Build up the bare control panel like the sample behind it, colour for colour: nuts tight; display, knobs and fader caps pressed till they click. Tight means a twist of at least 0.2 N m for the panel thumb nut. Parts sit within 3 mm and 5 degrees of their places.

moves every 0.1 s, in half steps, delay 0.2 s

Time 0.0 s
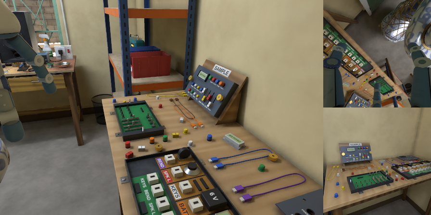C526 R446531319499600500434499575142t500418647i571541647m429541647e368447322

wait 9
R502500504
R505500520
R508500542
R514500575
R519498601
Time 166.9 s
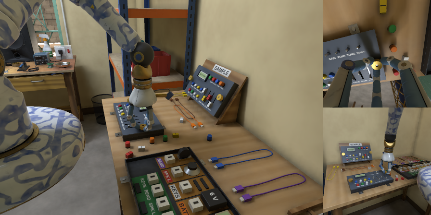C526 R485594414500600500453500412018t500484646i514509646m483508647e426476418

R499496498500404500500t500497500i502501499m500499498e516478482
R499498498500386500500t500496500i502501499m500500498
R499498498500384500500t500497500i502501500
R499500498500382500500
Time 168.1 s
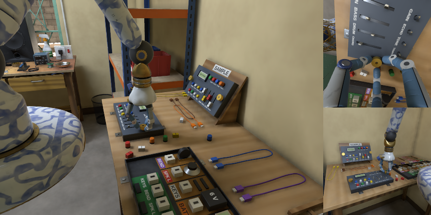C526 R485593414500600500598500518028t500478646i519512646m480510646e439464403

R499498498500384500500t500499500
R499500498500384500500t500499500
R498500501500386500500t500499500e524494476
R500500500500386500500t500500501
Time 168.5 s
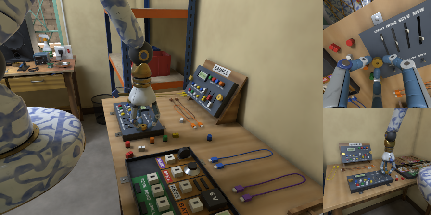C526 R485593414500600500548500588029t500478646i520512646m481511646e446461397

R499500498499384498500
R499500498499384498500
R498498501500384500500
R500500500500384500500e523498474
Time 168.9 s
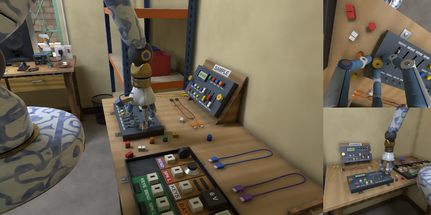C526 R485594414500600500463500593029t500477647i520512646m481511646e451460391

R499500498500386500500
R497500499500386500500
R499500498499384498500
R499500498499384498500
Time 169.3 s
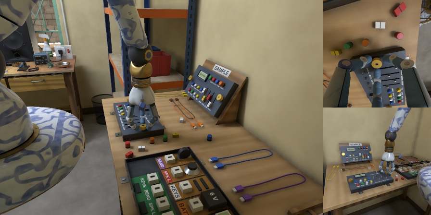C526 R484594414500600500405500530029t500477647i520512646m481511646e457460385

R497500499500390500500t500501500i499499500m501499500e522504477
R500502500500412500500t500505498i495497498m505497498
R500504500500438500500t500503500i499499500m501499500
R500504500500466500500t500501500i497498501m503498501
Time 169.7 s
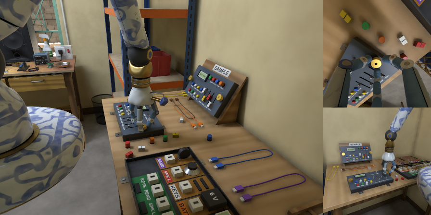C526 R484594414500600500414500449028t500478647i519511646m481511646e462461379

R499504498t500499500i498499501
Ri496498501m503498501
Rt500501499i499499499m501499499
Rt500507498i493496496m507496496
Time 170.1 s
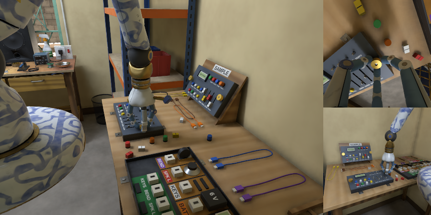C526 R484595414500600500427500431023t500478647i516509647m484509647e464462378

Rt500511496i489494493m512494493
Rt500513495i486492492m515492492
hold
R500498500500526500500m513491493
R500498500500572500500
R500498500501602502500
